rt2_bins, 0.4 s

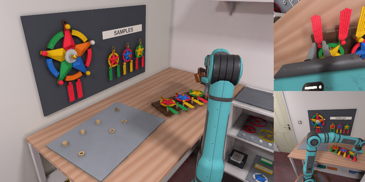R 152 -646 63, 0 0 -100, 55 84 0, 20. Camera 85 719 708, 36 -82 -44, -92 -39 -1

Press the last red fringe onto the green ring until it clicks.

0 128 127 140 128 128 128 208
